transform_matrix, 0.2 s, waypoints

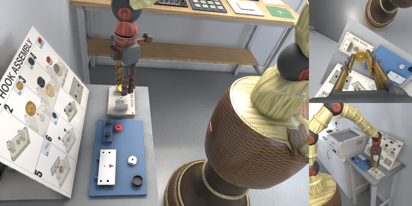R 570 32 107, -1 -1 -100, -68 74 0, 39. Camera 478 633 658, -3 -70 -71, -99 -9 13
matrix: -0.736 -0.677 -0.007 0.570 -0.677 0.736 -0.007 0.032 0.010 0.000 -1.000 0.107; gripper: 0.039

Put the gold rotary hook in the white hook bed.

matrix: -0.166 -0.985 -0.037 0.564 -0.958 0.170 -0.230 0.046 0.233 -0.003 -0.973 0.107; gripper: 0.034
